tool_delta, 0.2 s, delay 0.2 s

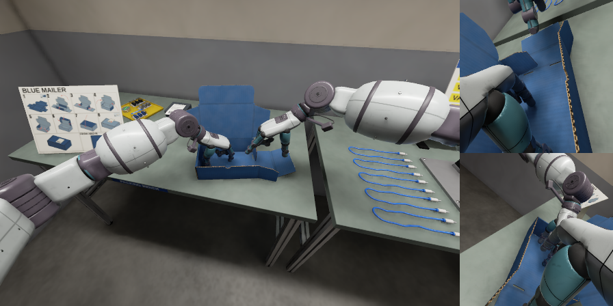R 140 455 473, -10 99 0, -99 -10 0, 86, tips 21 -14 152, 21 129 153, 8 54 93. L -44 560 521, 0 100 0, -92 0 -39, 52, tips 21 -8 154, 21 -106 155, 9 -54 92. Base. Camera 583, 0 70 72, 100 0 0

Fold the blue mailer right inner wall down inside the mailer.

R497499502500500500500t500500500i500500500m500500500 L500501518497500500485t501496500i501502500m500501493 B500500500
